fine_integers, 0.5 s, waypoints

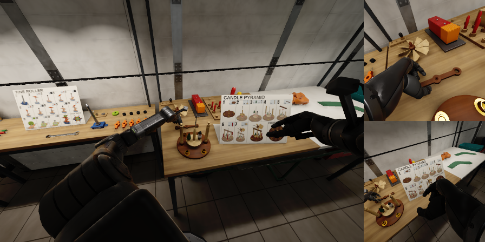R 462 48 334, 0 64 -77, 100 -1 0, 21, tips 15 21 124, 15 72 126, 6 44 75, -10 40 66, -21 39 59. L 523 517 34, 31 -25 -92, -62 -79 1, 20, tips 15 -22 124, 15 -71 125, 6 -43 74, -10 -40 66, -21 -39 59. Base. Head 44 39. Camera 59 62 603, 55 54 -64, 70 -72 -1
46171,4768,33393,-18247,-18132,-6616,2144,1501,2110,12421,1546,7154,12566,625,4355,7458,-974,4014,6646,-2137,3916,5921,52340,51697,3372,27842,-9586,5763,1977,1487,-2243,12414,1504,-7115,12529,640,-4327,7415,-970,-3988,6612,-2100,-3929,5921,0,0,0,7686,6805

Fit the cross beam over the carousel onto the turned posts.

46174,4750,33394,-18244,-18134,-6623,2189,1490,2119,12421,1534,7173,12568,626,4382,7439,-950,4030,6608,-2116,3918,5906,53099,51033,1335,27828,-9603,5922,905,1496,-2918,12414,1516,-6222,12538,637,-4329,7428,-975,-3979,6611,-2075,-3932,5927,-8,1,1,7688,6805
